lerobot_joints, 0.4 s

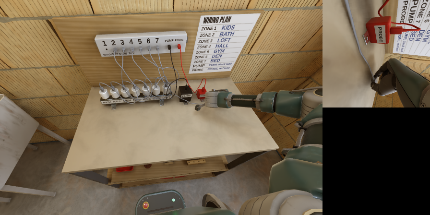R joints 85 61 -121 96 23 -78 61, 532 -464 18, -17 -73 -66, 97 -23 0, 2, tips 15 34 124, 16 58 126, 6 44 72, -10 40 64, -21 39 58. Torso joints 748. Base. Head -9 52. Camera 128 -16 582, 60 -9 -79, -15 -99 0
{"j1.pos": 85.2, "j2.pos": 60.6, "j3.pos": -120.6, "j4.pos": 96.3, "j5.pos": 22.9, "j6.pos": -77.5, "j7.pos": 60.5, "grip.pos": 2, "thumb_x.pos": 15.0, "thumb_y.pos": 33.6, "thumb_z.pos": 124.1, "index_x.pos": 15.8, "index_y.pos": 57.6, "index_z.pos": 125.8, "middle_x.pos": 6.0, "middle_y.pos": 44.0, "middle_z.pos": 72.3, "ring_x.pos": -10.0, "ring_y.pos": 40.3, "ring_z.pos": 64.3, "little_x.pos": -21.3, "little_y.pos": 38.9, "little_z.pos": 58.2, "t1.pos": 748.3, "forward.pos": 0.0, "left.pos": 0.0, "turn_left.pos": 0.0, "pan.pos": -8.7, "tilt.pos": 52.1}

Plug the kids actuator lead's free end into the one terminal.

{"j1.pos": 95.0, "j2.pos": 69.0, "j3.pos": -122.0, "j4.pos": 112.0, "j5.pos": 25.1, "j6.pos": -83.0, "j7.pos": 51.2, "grip.pos": 0, "thumb_x.pos": 16.0, "thumb_y.pos": 41.7, "thumb_z.pos": 122.2, "index_x.pos": 16.8, "index_y.pos": 51.2, "index_z.pos": 123.6, "middle_x.pos": 6.5, "middle_y.pos": 44.0, "middle_z.pos": 68.4, "ring_x.pos": -10.0, "ring_y.pos": 40.2, "ring_z.pos": 60.3, "little_x.pos": -20.2, "little_y.pos": 39.9, "little_z.pos": 54.0, "t1.pos": 746.5, "forward.pos": 0.2, "left.pos": -0.1, "turn_left.pos": 0.0, "pan.pos": -8.8, "tilt.pos": 52.1}
